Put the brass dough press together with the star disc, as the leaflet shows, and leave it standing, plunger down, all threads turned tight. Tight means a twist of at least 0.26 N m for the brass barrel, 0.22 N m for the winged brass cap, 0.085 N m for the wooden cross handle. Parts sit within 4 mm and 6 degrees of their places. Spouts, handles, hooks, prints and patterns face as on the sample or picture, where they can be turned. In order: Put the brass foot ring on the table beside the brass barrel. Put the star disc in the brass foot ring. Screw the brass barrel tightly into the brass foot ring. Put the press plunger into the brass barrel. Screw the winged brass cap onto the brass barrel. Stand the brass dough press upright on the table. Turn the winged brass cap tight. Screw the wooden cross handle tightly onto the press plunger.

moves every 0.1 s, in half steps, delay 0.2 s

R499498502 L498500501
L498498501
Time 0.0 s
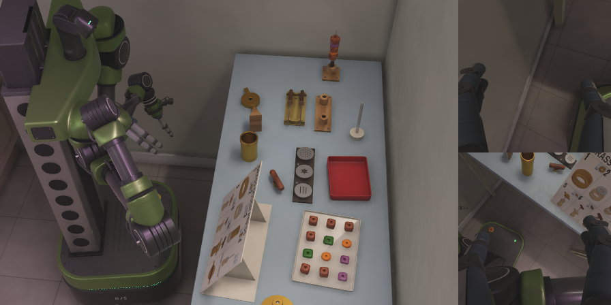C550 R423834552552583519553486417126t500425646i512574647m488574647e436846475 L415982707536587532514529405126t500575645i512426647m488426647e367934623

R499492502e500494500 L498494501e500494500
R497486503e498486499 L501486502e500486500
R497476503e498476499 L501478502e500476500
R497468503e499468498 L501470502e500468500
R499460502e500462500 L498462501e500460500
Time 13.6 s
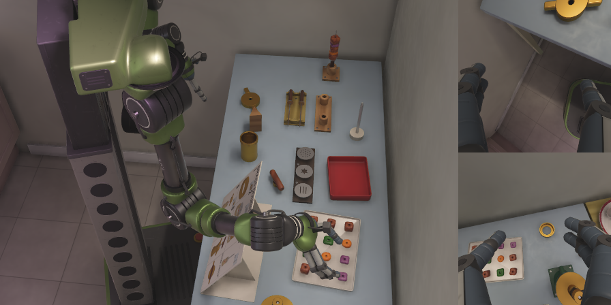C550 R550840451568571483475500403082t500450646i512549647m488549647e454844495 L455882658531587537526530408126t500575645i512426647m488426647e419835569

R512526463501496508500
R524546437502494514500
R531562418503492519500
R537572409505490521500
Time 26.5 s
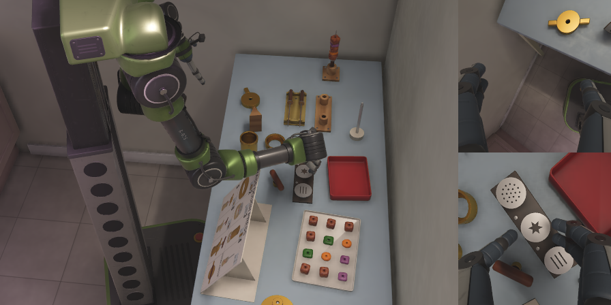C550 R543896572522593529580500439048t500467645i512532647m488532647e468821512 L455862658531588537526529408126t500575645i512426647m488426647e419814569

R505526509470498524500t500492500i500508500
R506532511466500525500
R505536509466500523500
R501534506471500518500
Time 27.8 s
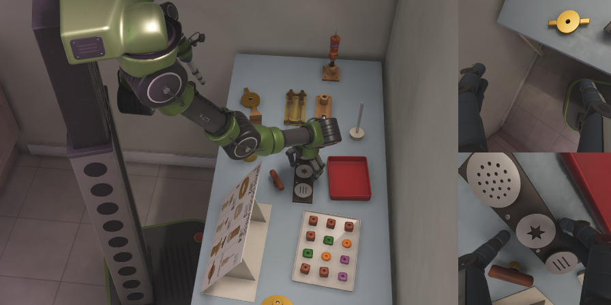C550 R544906573501600499580498440067t500457646i512541647m488541647e490810527 L455862658531588537526529408126t500575645i512426647m488426647e419814569

hold
R498498500500500500500t500504499i500496499m500496499
Rt500505499
hold
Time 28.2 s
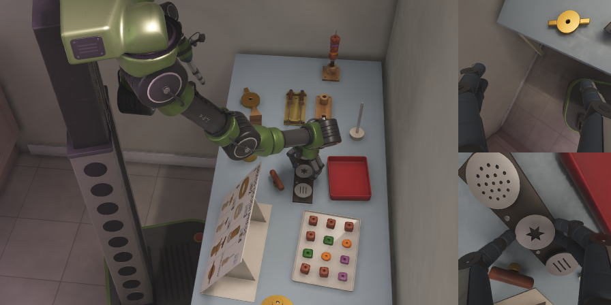C550 R544907574502600499579498439051t500466645i512533646m488534646e490810526 L455862658531588537526529408126t500575645i512426647m488426647e419814569

Rm500496500
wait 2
R498476498
R496452501500502500500
R485434516500514500500
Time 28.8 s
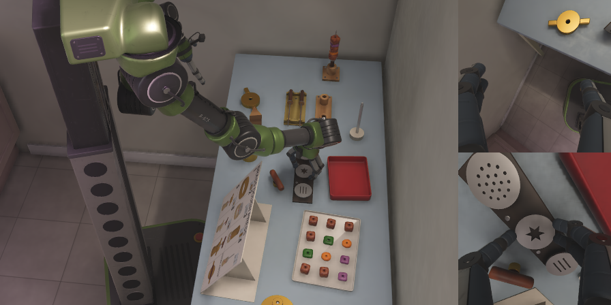C550 R544906574501600499580498439050t500466645i512532646m488533647e490810526 L455862658531588537526529408126t500575645i512426647m488426647e419814569

R472434534502526502500t500503500i500497500m500497500
R464454551502538502500t500503500i500497500m500497500
R466476549502536502500t500499501i500500501m500501500
R477494533500524500500m500501500
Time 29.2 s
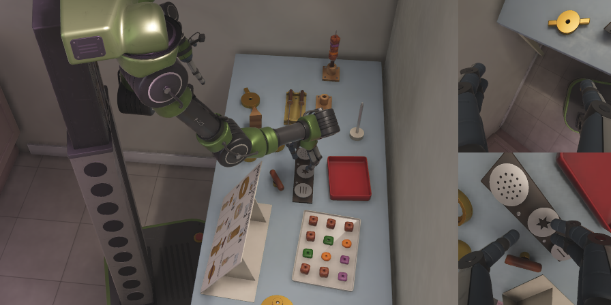C550 R540895580501600500569499428040t500471645i512529646m488528646e482815524 L455862658531588537526529408126t500575645i512426647m488426647e419814569

hold
hold
hold
R505504491500494500500t500499500i500501500m500502500
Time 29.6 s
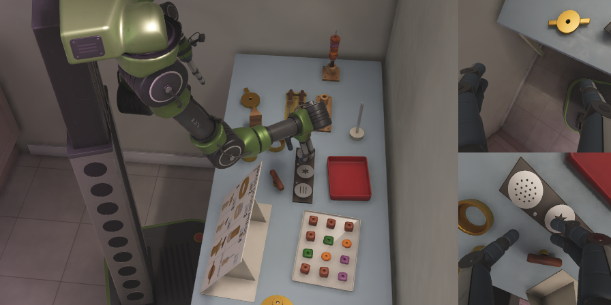C550 R538895582501600499564499423044t500469646i512530647m488529646e479816524 L455862658531588537526529408126t500575645i512426647m488426647e419814569

R513510480500486500500t500490500i500509500m500510500
R523520467500476500500t500487500i500512500m500513500
R529528458500470498500t500490500
R529538458498470498500
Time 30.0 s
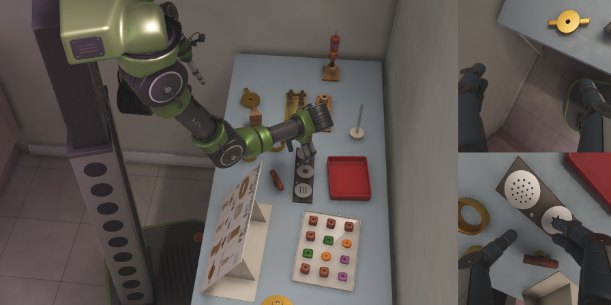C550 R541897579501600499570499429063t500459646i512539647m488539647e482815524 L455862658531588537526529408126t500575645i512426647m488426647e419814569

R524542465498474500500
R514542478
R506536489500492500500
R501522496
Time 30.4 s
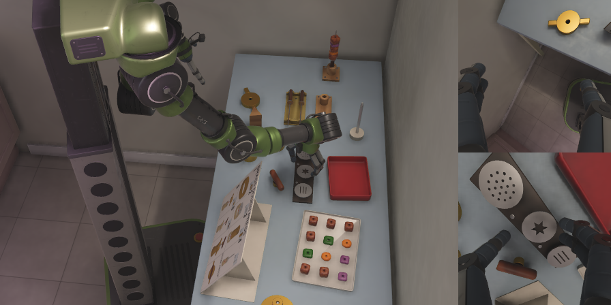C550 R545904574501600499579498439068t500457646i512542647m488542646e489811526 L455862658531588537526529408126t500575645i512426647m488426647e419814569

hold
hold
hold
R498500500t500504500i500496500m500496500
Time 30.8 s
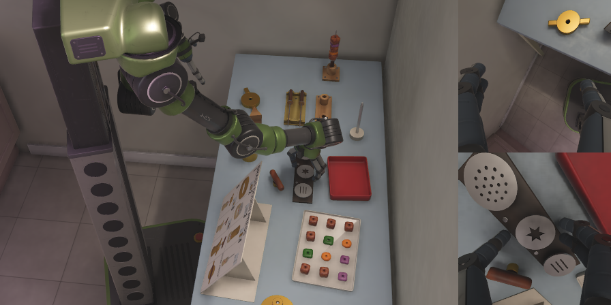C550 R545907573501600499580498440068t500457646i512542647m488542646e491809527 L455862658531588537526529408126t500575645i512426647m488426647e419814569

R498502500t500512500i500488500m500488500
Rt500501500i500499500m500499500
Rt500505499i500496499m500496500
Rt500504500i500496500m500497500
R496498499t500505500i500495500m500495500
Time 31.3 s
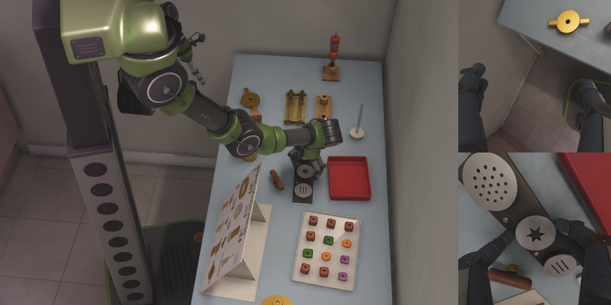C550 R545907574501600499580498440056t500464645i512536647m488536647e492809527 L455862658531588537526529408126t500575645i512426647m488426647e419814569

Rt500504500i500496500m500495500
Ri500499500m500499500
Rt500506498i500496499m500497499
Rt500507498m500495499
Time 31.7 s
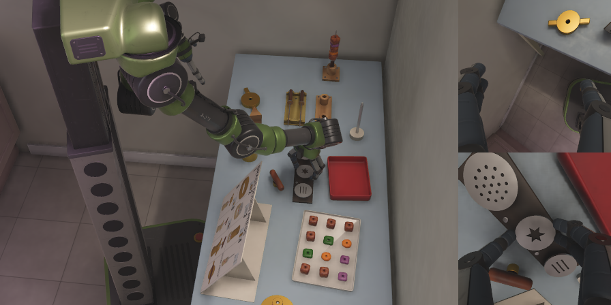C550 R545907574501600499580498440051t500466646i512533647m488534647e491809527 L455862658531588537526529408126t500575645i512426647m488426647e419814569

Rt500507499i500494499m500494499
hold
hold
R498480500
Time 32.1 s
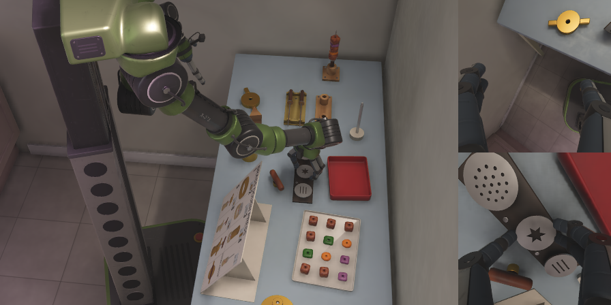C550 R545907574501600499580498440050t500467645i512533647m488534647e491809527 L455862658531588537526529408126t500575645i512426647m488426647e419814569

R498460502500502500500
R490448513500512500500
R480448527500522500500
R465464545502534502500
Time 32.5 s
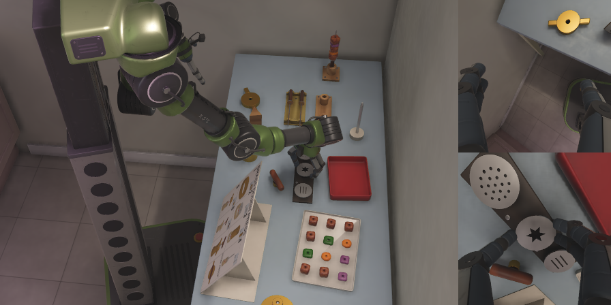C550 R544902574501600499579498438050t500467645i512533647m488534647e488812525 L455862658531588537526529408126t500575645i512426647m488426647e419814569

R459480558502542502500
R456492564502548502500
R455496566502548500500
R453498566502550500500
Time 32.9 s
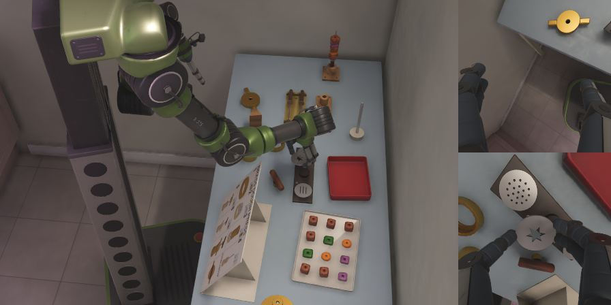C550 R538898583500600499563499422050t500467645i512533647m488534647e481815525 L455862658531588537526529408126t500575645i512426647m488426647e419814569

R453498566502548498500
R451498567500550500500
R451496569500548498500
R451498569498548500500
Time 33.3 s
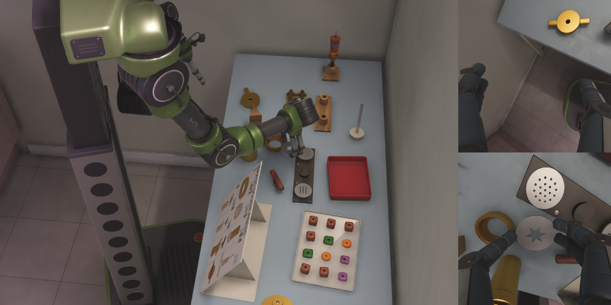C550 R530898596500600499534499406050t500467645i512533647m488534647e474817525 L455862658531588537526529408126t500575645i512426647m488426647e419814569

R454502564498544500500
R466506549498538500500
R477510533498528498500
R490508515500516498500
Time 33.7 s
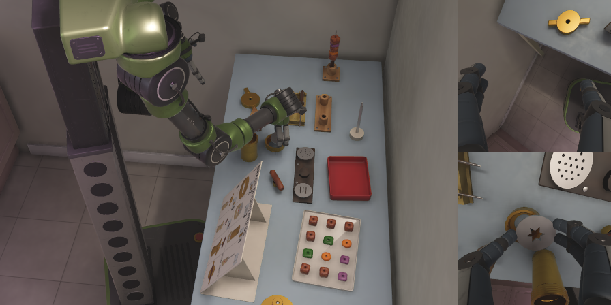C550 R523898606500600497510497400049t500467645i512533647m488534647e470818528 L455862658531588537526529408126t500575645i512426647m488426647e419814569

hold
hold
R498498498
hold
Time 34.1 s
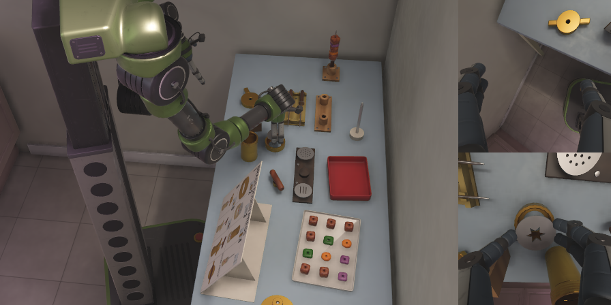C550 R522899608500600497505497400049t500467645i512533647m488534647e469818529 L455862658531588537526529408126t500575645i512426647m488426647e419814569

R498500500
R498510500500500502500
R496520499
R498524498
R498524498
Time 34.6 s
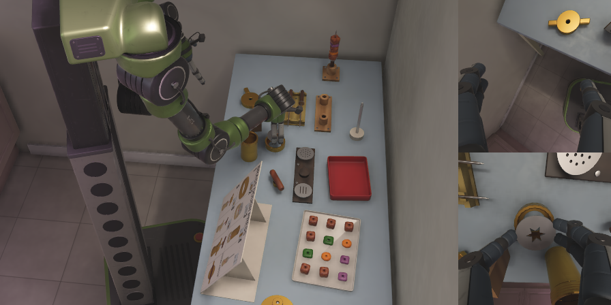C550 R522900608500600497505497400049t500467645i512533647m488534647e469818529 L455862658531588537526529408126t500575645i512426647m488426647e419814569

hold
R498506500
hold
hold
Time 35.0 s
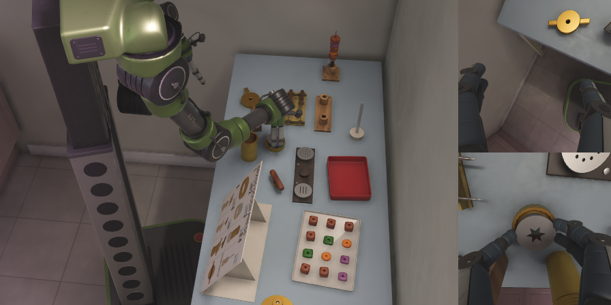C550 R522904608499600497505497400049t500467645i512533647m488534647e470817530 L455862658531588537526529408126t500575645i512426647m488426647e419814569

hold
Rt500503500i500497500m500497500
R498496498t500501500i500499500m500499500
R498494498t500499500i500502500m500502500
R498492498t500497500i500503500m500503500
R498490498t500496500i500504500m500504500
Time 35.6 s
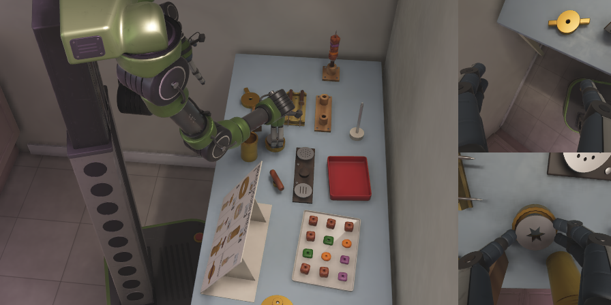C550 R522904608499600497505497400052t500466646i512534647m488535647e470817530 L455862658531588537526529408126t500575645i512426647m488426647e419814569

R498486498t500492500i500508500m500508500
Rt500490500i500510500m500508500
hold
Ri500504500
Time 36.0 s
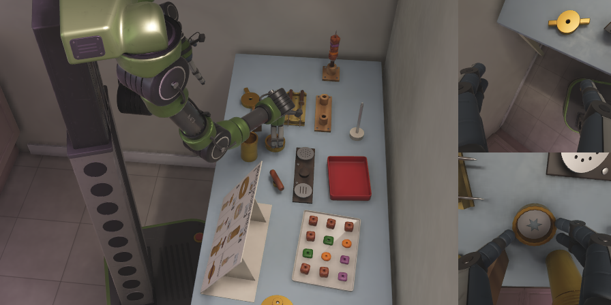C550 R522902608500600498505498400063t500460646i512539647m488541647e470817529 L455862658531588537526529408126t500575645i512426647m488426647e419814569

hold
hold
R496474497500496498500
R491448495501492496500
R479428489504480490500
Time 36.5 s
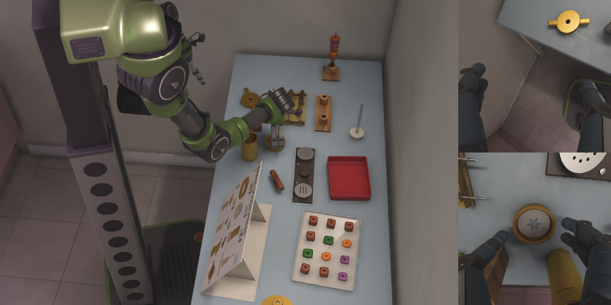C550 R522902607499600497505497400074t500454646i512545647m488545647e469818529 L455862658531588537526529408126t500575645i512426647m488426647e419814569

R467422481506468487500
R453426475507460483500
R444432471507456481500
R434442471507456481500
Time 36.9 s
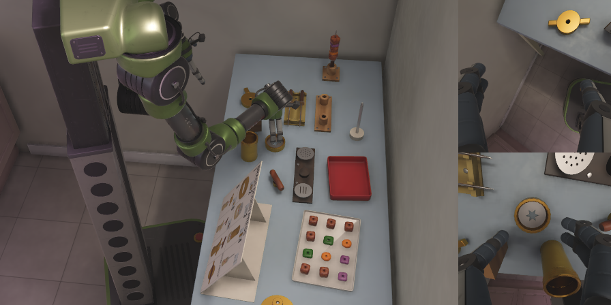C550 R517889605507600501520499402074t500454646i512545647m488545647e462821522 L455862658531588537526529408126t500575645i512426647m488426647e419814569

R428450471509456481500
R427462472511456483500
R434472471511454483500
R448482472511454483500
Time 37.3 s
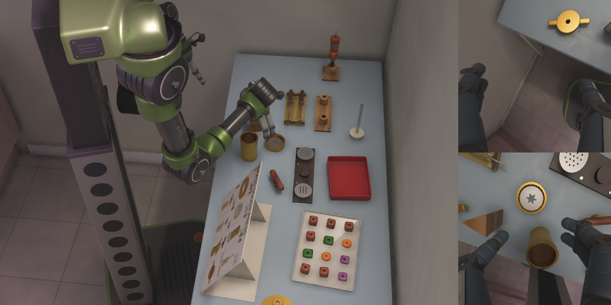C550 R508880601516598508542500409074t500454646i512545647m488545647e453824511 L455862658531588537526529408126t500575645i512426647m488426647e419814569

R462490474510454485500
R475496476512456486500
R485500479512458488500
R491502482510466489500
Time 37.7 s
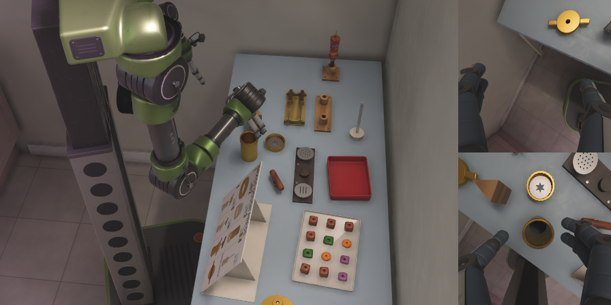C550 R499877596522595521568500426074t500454646i512545647m488545647e447824503 L455862658531588537526529408126t500575645i512426647m488426647e419814569

R496502487507474493500
hold
hold
R498500498
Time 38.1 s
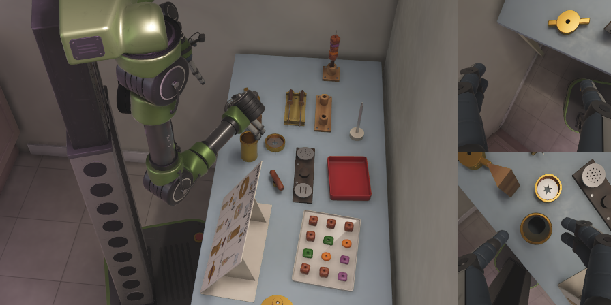C550 R498878594523593530579500439074t500454646i512545647m488545647e445824500 L455862658531588537526529408126t500575645i512426647m488426647e419814569

hold
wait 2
R500504502495500503500
R501510504489500508500
R503516507479500515500
